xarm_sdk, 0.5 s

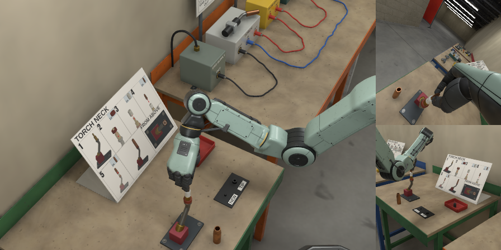R 554 297 238, 0 4 -100, -14 99 4, 0, tips 19 43 148, 22 68 150, 8 54 76, -13 51 68. Camera 101 1042 1434, 35 -59 -73, -87 -50 -2
arm.set_servo_cartesian([553.7, 296.8, 238.2, 177.5, 0.5, -171.9])
arm.set_gripper_position(0)
arm.move_thumb(19.3, 43.0, 148.3)
arm.move_index(21.6, 68.3, 149.9)
arm.move_middle(8.3, 53.6, 75.8)
arm.move_ring(-13.3, 50.8, 67.5)

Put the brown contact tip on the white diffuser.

arm.set_servo_cartesian([553.8, 297.3, 234.0, 177.7, 0.1, -171.9])
arm.set_gripper_position(2)
arm.move_thumb(22.2, 57.1, 143.2)
arm.move_index(23.8, 55.2, 145.4)
arm.move_middle(8.2, 53.5, 75.6)
arm.move_ring(-13.3, 51.8, 67.5)
